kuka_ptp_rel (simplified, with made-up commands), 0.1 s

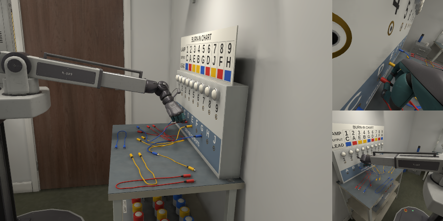R joints -5 79 212 -43 -65 115, 825 -44 92, 40 2 -92, 5 -100 0, 0, tips 19 39 104, 19 58 104, 7 32 70, -8 29 63, -17 31 56. Torso joints 700. Base. Camera 398 -1246 469, 26 94 -23, 97 -26 2

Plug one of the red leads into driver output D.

GRIP(0.6)
SET_thumb({thumb_x 0.2, thumb_y 0.9, thumb_z -1.4})
